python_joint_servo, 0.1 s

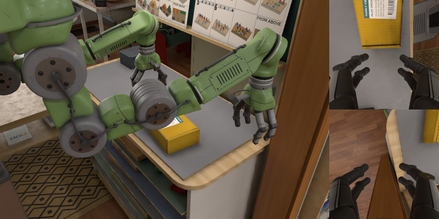R joints 24 7 80 28 66 -154 -29, 523 -396 185, 0 0 -100, 33 94 0, 69, tips 18 -43 147, 18 42 147, -18 43 147, -18 -43 147. L joints -18 -9 96 20 51 -136 52, 508 53 144, 1 -1 -100, -95 30 -1, 70, tips 18 43 146, 18 -43 147, -18 -43 147, -18 42 146. Torso joints 671. Base. Camera -107 -735 718, 54 62 -56, 74 -67 -2
right.servo_j([0.422, 0.130, 1.399, 0.487, 1.145, -2.695, -0.507])
right.gripper.move(0.069)
right.move_thumb(0.018, -0.043, 0.147)
right.move_index(0.018, 0.042, 0.147)
right.move_middle(-0.018, 0.043, 0.147)
right.move_ring(-0.018, -0.043, 0.147)
left.servo_j([-0.322, -0.152, 1.683, 0.341, 0.892, -2.367, 0.907])
left.gripper.move(0.070)
left.move_thumb(0.018, 0.043, 0.146)
left.move_index(0.018, -0.043, 0.147)
left.move_middle(-0.018, -0.043, 0.147)
left.move_ring(-0.018, 0.042, 0.146)
torso.move(0.671)
base.move(0.000, 0.000, 0.000)

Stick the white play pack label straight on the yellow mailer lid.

right.servo_j([0.421, 0.131, 1.398, 0.485, 1.145, -2.695, -0.506])
right.move_ring(-0.018, -0.043, 0.146)
left.servo_j([-0.228, -0.145, 1.683, 0.357, 0.919, -2.412, 0.844])
left.move_ring(-0.018, 0.043, 0.146)
